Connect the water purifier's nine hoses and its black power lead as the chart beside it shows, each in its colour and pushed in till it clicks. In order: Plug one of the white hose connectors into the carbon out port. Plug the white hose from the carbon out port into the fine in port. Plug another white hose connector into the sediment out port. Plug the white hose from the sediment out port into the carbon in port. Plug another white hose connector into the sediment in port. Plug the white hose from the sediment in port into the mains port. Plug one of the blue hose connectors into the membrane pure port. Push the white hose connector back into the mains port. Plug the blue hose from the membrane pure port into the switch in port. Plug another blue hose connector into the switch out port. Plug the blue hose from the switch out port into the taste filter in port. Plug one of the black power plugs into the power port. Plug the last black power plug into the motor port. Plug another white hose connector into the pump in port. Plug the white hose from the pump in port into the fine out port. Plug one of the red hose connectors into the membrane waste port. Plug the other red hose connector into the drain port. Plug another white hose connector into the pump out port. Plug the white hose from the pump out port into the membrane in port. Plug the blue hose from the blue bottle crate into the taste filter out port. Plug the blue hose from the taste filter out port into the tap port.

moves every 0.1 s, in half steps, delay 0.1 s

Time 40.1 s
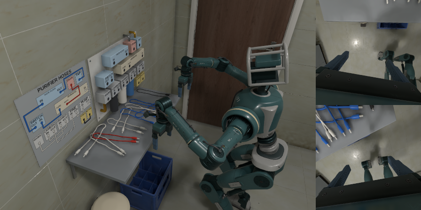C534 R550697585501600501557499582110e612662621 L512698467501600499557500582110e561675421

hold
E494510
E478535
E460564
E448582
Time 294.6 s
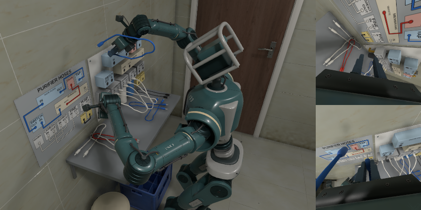C534 R451598503432567528538499593013e539590535 L438654480464563569496425566028e490638378

L493410492515502466500
L491404493517502467500
L491404493518502469500
L488402492521502472500
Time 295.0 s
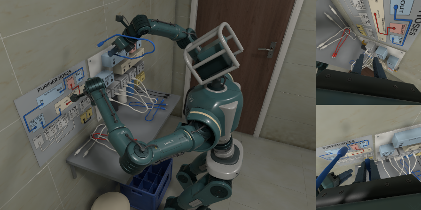C534 R451598503432567528538499593013e539591534 L436634478481562576478422558028e487633383

L488400492524504473500
L488400492525504475500e487472531
L486400493526504479500e487470533
L486398493528504483500e488472535
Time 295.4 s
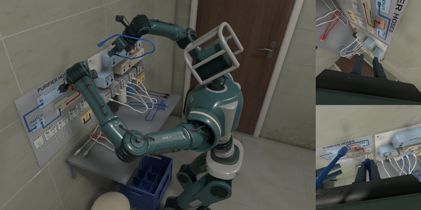C534 R451598503432567528538499593013e539590535 L433615476493552585465419547028e484629389

L489400494528504484500e488474539
L502410510523504489500e490474539
L515426526517502493500e488480535
L520450535509502496500e491488527
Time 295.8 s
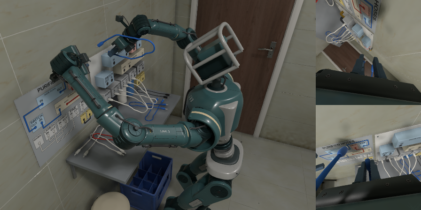C534 R451599503432567528538499593013e539591535 L432594476501535594456416532028e482623397

L516474530e496492517
L512488519e499494507
L508494510
L504498505
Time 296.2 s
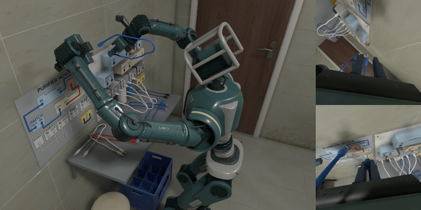C534 R451598503432567528538499593013e539590535 L436586482502532595455415529028e481620401

hold
hold
L500500500
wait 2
L506498510494494500500
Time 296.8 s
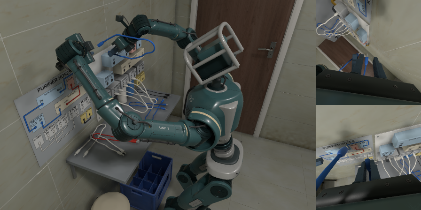C534 R451598503432567528538499593013e539590535 L436586482502532595455415529028e481620401

L515498522488486498500
L526496533484482498500
L529496536482480498500
L526500537485484500500
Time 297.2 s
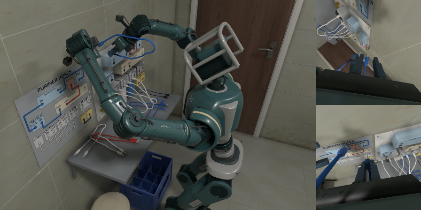C534 R451598503432567528538499593013e539590535 L440586489491542590451419533028e483615401

L520502533491490499500
L513502523496494500500
L507500512
hold
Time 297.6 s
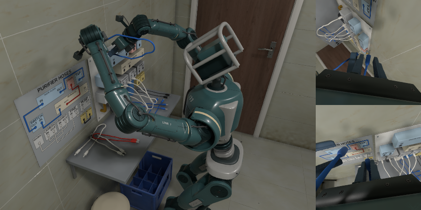C534 R451598503432567528538499593013e539590535 L443586494487546588449421534028e484613403

hold
hold
L505500507
L510502515499502498500
L509502518
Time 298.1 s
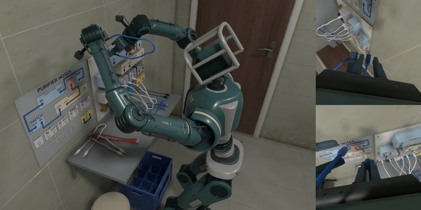C534 R451598503432567528538499593013e539590535 L444586495487546588449421534028e484613403

L506502515
L504500509
hold
hold
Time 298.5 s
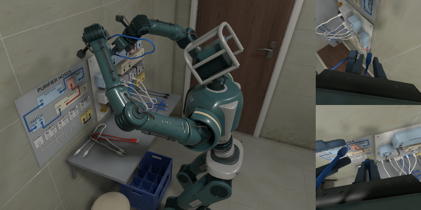C534 R451598503432567528538499593013e539590535 L445586498488546588449421534028e484612405

L500500500500500500472
hold
hold
hold
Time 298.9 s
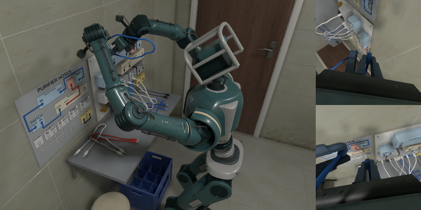C534 R451598503432567528538499593013e539590535 L445586498488546588449421534013e484612405

hold
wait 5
L494502481494502500500
L489506461487504501500
L483508447481506501500e508486503
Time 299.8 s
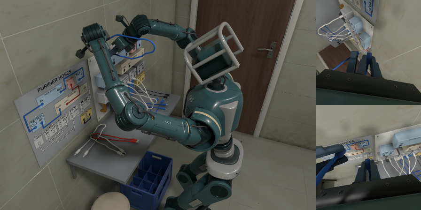C534 R451598503432567528538499593013e539590535 L444587494489550586449423538013e484612405

L479510437475508503500e508480510
L480510435474510504500e509480516
L482514438474510506500
L486520448473510509500
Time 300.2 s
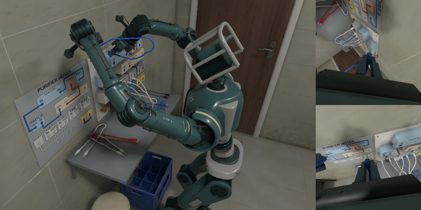C534 R451598503432567529538499592013e539590535 L441589482493563578454429553013e485609406

L493528460472510511500
L499536475474512515500
L502540484476512516500
L504544488476512516500
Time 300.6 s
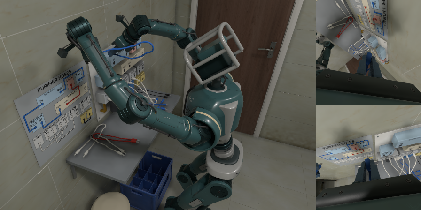C534 R451598503432567528538499593013e539590535 L439595474492576565465437569013e486607408

L504544490477514518500
L504542490480514519500
L503540492480514521500
L503538492483514522500e506508476
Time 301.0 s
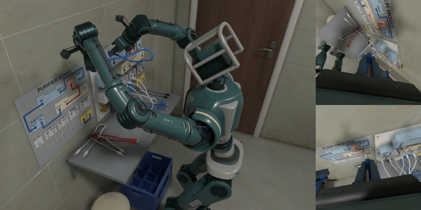C534 R451598503432567528538499593013e539590535 L440604472487584553481445582013e486610404

L503536492483514522500e507508475
L503534490485514523500e506514472
L503534492486516525500e504516473
L501534493488516524500e504518473
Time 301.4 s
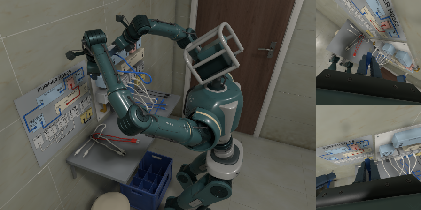C534 R451598503432567528538499593013e539590535 L441613470476587544502455589013e487613397

L502534495490516523500e505520470
L500532496491516525500
L500532496493518526500
L502530495495518526500
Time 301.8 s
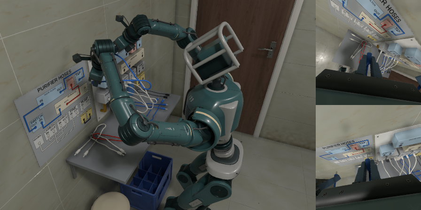C534 R451598503432567528538499593013e539590535 L441620469465584542521463591013e488618391

L503528497495516526500
L501528497497516525500
L501526497499516524500
L501520497499514520500
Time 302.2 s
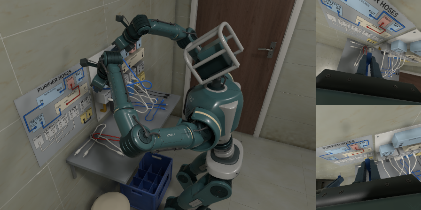C534 R451598503432567528538499593013e539590535 L442626468455577545538471588013e490624384

L502514499499510513500
L502508499499506507500
L500504500500502504500
L500502500
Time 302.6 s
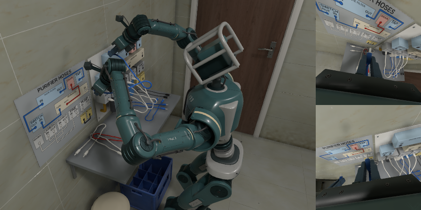C534 R451598503432567528538499593013e539590535 L442628468452575547544474586013e491626382

hold
hold
hold
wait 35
R505510513 L510508513498502501500
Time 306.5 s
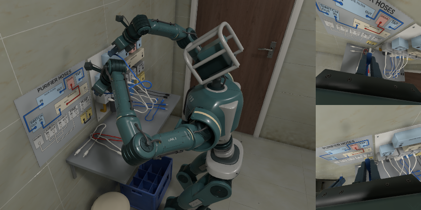C534 R451598503432567528538499593013e539590535 L442629468452574547544474586013e491626382

R510522530499498498500 L520516529496502501500
R515534548499496496500 L529524545493502503500
R519544557498498494500e519494574 L537532554491502504500e489478526
R522552567498498494500e524498583 L543538565491502504500e486472536
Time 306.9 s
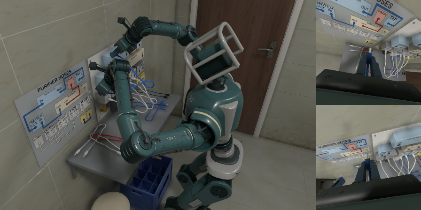C534 R454604510432568527536499593013e542589548 L446633475451575544546478586013e489624385

R525556574497496493500e525506589 L550540571489502504500
R527560580497496493500e526512591 L552544576489504504500
R527562580497496493500e528516586 L552544576489504504500
R526560576497496493500 L551544574489502504500
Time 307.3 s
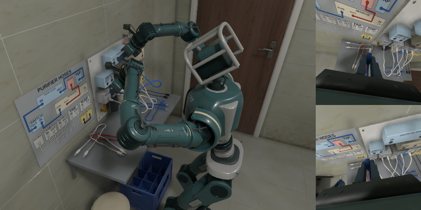C534 R458614524434571524534500594013e546590562 L455640488449577540547486587013e486619394

R526560576497496493500 L550544572489502504500
R525560578498496494500 L546540568489502504500
R526560580498498494500e534532570 L541534559491502504500
R527560578497498493500e539534564 L534528547493502503500
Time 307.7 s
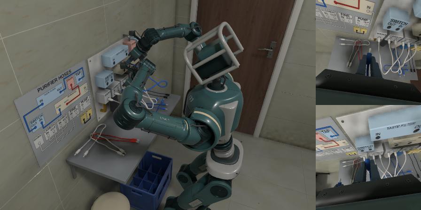C534 R464629543436574521531500595013e554598584 L467651505447578533549496587013e481611415

R528560575497496493500e538538562 L524520533494502502500
R526560576498496494500e539542560 L512510519
R527560578500496494500
R526560576499496492500
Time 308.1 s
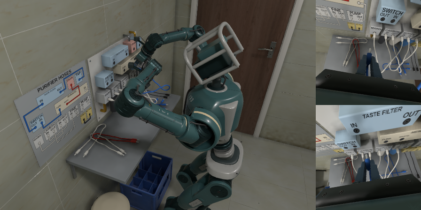C534 R470642559439577518529500596013e563607597 L471654511446578531550500587013e481610421

R521558574497496493500
R501552566498498494500
R478544554499498496500
R467528535e486510501
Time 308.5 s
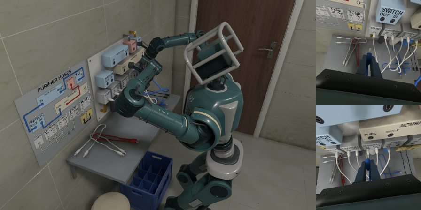C534 R472654574442580515526500597013e567616604 L471654511446578531550500587013e480610421

R469514519
R480504508502500499500 L502500499
R491504504
R496502501
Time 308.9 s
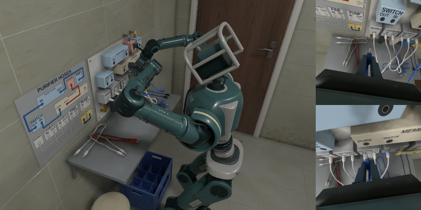C534 R466657578443581515526500597013e564616603 L471654511446578531550500587013e480610421

L500500500
hold
hold
hold
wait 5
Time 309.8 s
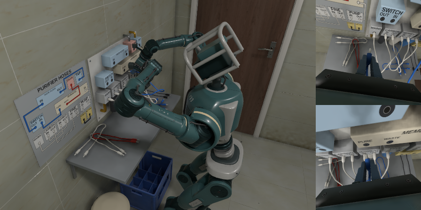C534 R466657578443581516526500597013e564616603 L471654511446578531550500587013e480610421

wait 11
R496500501499502503500
R493500503499506503500
R491500504501508504500
R488498503501510504500
